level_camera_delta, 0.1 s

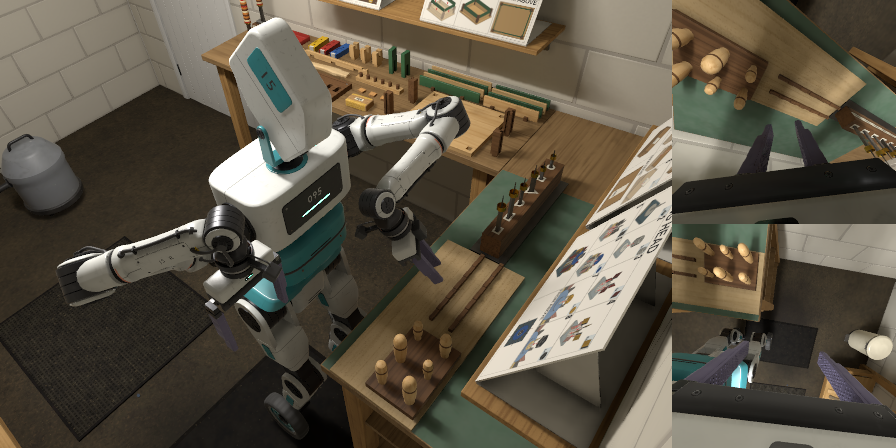R -243 836 583, 0 100 0, -65 0 -76, 128. L 139 967 783, 50 87 -3, 4 1 100, 41. Base. Camera 1182, -7 71 70, 99 10 0

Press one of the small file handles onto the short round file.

R500500500500500500500 L456509464500510499500 B500500500
